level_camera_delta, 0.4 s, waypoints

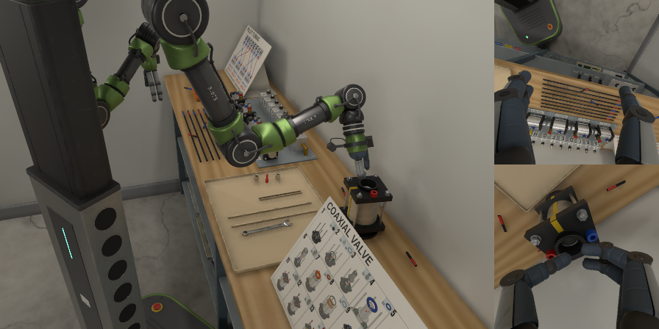R 356 710 1035, 35 93 10, 18 -18 97, 13, tips 0 -16 129, 12 15 130, -12 15 131. L -361 644 1492, 0 100 0, -44 0 90, 126, tips 0 75 145, 12 -74 147, -12 -74 147. Base. Camera 1780, 0 55 83, 100 -1 0

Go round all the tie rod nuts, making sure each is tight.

R514498490541564481499t500500500i500500499m500500500 L500500500 B500500500
